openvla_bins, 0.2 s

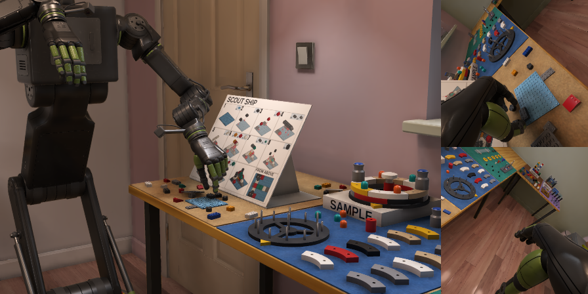R -353 -161 1334, 1 98 18, 57 14 -81, 96, tips 15 -12 123, 21 106 124, 4 106 125, -13 107 122, -28 104 102. L -27 111 1570, 14 96 22, -54 -11 84, 18, tips 15 -24 124, 15 -70 126, 7 -43 74, -10 -40 66, -22 -40 59. Base. Camera 416, -1 -98 -17

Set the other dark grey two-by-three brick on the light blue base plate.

128 128 128 128 128 128 255 128 128 128 128 128 128 128 128 128 128 128 128 128 128 128 128 128 128 128 128 128 47 128 128 128 128 128 128 128 128 128 128 128 128 129 129 129 128 128 128
